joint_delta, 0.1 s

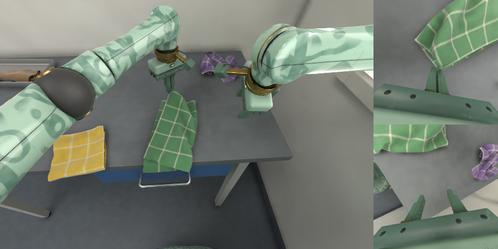R joints 114 41 -107 121 100 -89 20, 493 -155 986, 38 0 -93, 93 -2 38, 55. L joints 87 0 -66 43 104 -119 -64, 625 58 929, 0 1 -100, -60 80 1, 2. Torso joints 295. Base. Head 0 52. Camera 159 -1 1323, 61 0 -79, 0 -100 0

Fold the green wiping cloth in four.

L483508499499475528475498 B500500500 E500500
